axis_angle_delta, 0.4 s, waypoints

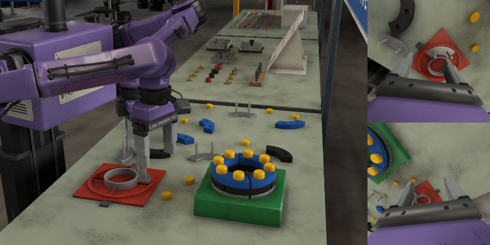R 526 -227 171, 1 0 -100, -16 -99 0, 76. L 344 -47 98, 1 -1 -100, 75 -66 1, 77. Base. Camera 1011 -991 595, -45 82 -36, 88 48 0

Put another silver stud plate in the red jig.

right position: -11.1 -12.2 0.6; rotation: -0.39 0.91 0.13 0.5
left position: -8.6 7.0 -1.1; rotation: 0.02 0.01 -1.00 23.8
base: 0.0 0.0 0.0
